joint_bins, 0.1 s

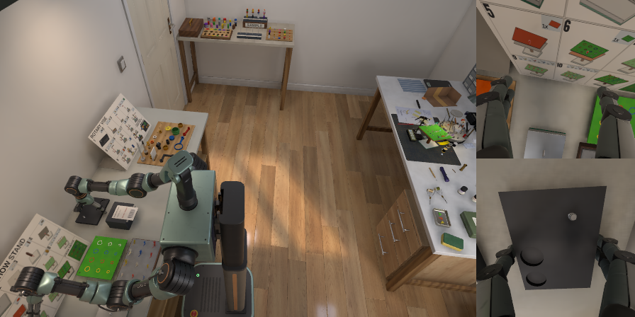R joints 56 1 38 1 -94 6, 673 -249 16, 0 0 -100, 99 -12 0, 116, tips 0 -67 146, 12 66 147, -12 66 147. L joints 44 0 84 0 -111 90, 655 238 148, 29 0 -96, 0 -100 0, 126, tips 0 75 145, 12 -74 147, -12 -74 147. Torso joints 714. Base. Camera -131 567 1384, 1 -66 -75, -100 -1 0

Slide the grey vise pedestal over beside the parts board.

128 128 128 128 128 128 199 128 128 128 128 127 128 128 127 128 128 128 128 128 128 128 255 128 128 128 128 128 128 128 128 128 128 128 128 128
